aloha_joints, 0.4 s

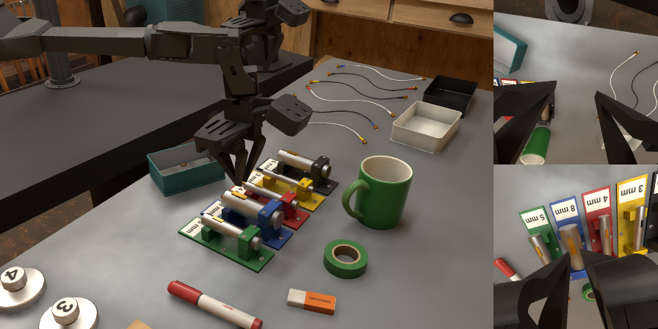R joints 41 48 44 -3 83 35, 507 -99 86, 10 2 -99, -11 99 0, 13. L joints 52 18 81 -4 81 51, 349 127 157, 6 4 -100, 3 100 4, 50. Camera 885 -531 476, -55 64 -54, 76 65 1
[0.904, 0.316, 1.410, -0.072, 1.406, 0.885, 0.76, 0.712, 0.834, 0.765, -0.056, 1.452, 0.602, 0.20]

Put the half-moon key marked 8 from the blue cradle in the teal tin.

[0.904, 0.316, 1.411, -0.072, 1.406, 0.885, 0.76, 0.711, 0.840, 0.802, -0.058, 1.417, 0.601, 0.20]
